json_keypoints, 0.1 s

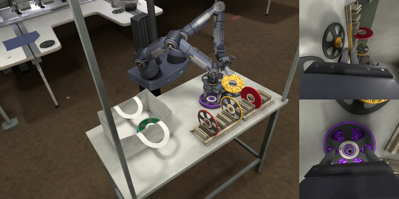R 530 -27 1, 0 0 -100, 100 8 0, 91. L 512 192 63, 77 -53 -36, 30 -20 93, 6. Base. Camera 1232 -1085 1051, -62 47 -63, 67 73 -11
{"right": {"points": [529.9, -27.4, 120.7, 474.2, -31.5, 0.7, 585.3, -23.0, 0.6]}, "left": {"points": [419.8, 255.5, 106.2, 516.0, 189.5, 75.5, 508.2, 194.8, 50.8]}, "base": [0.0, 0.0, 0.000]}

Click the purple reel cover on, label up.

{"right": {"points": [530.2, -29.9, 123.8, 476.8, -32.8, 3.5, 584.5, -24.5, 4.1]}, "left": {"points": [419.7, 255.7, 106.2, 516.0, 189.6, 75.8, 508.2, 194.9, 51.0]}}
